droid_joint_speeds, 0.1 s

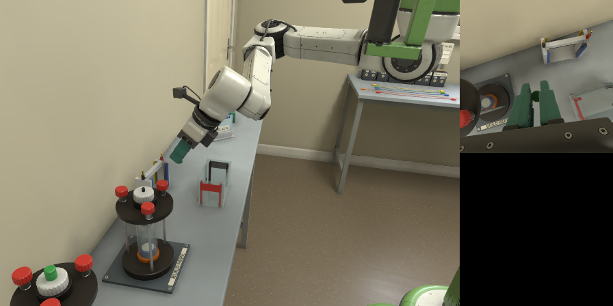R joints 23 90 -107 121 49 -84 -72, 845 217 209, 54 -3 -84, -5 -100 0, 15. Torso joints 546. Base. Camera 546 929 619, 20 -86 -46, -97 -25 5

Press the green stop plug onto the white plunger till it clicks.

[-0.50, 0.05, 0.19, -0.25, 0.15, -0.16, 0.06, 1.00, 0.001, 0.000, 0.000, 0.00]
